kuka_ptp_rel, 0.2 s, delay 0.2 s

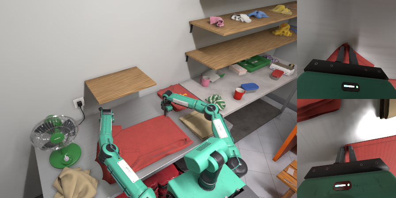R joints 104 25 -111 54 -71 86 -64, 775 -256 864, -1 -1 -100, -100 1 1, 15. L joints 102 17 -115 40 -74 63 -159, 890 248 867, 38 0 -92, -1 -100 0, 17. Torso joints 459. Base. Camera -213 467 1974, 69 -38 -61, -48 -88 1

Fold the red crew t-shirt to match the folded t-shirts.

R: PTP_REL {A1 0.16, A2 0.43, A3 -0.01, A4 0.88, A5 -0.06, A6 -0.14, A7 0.44}
R: GRIP(7.6)
L: PTP_REL {A1 -0.10, A2 -0.54, A3 -0.10, A4 -0.83, A5 0.01, A6 0.54, A7 0.15}
L: GRIP(7.6)
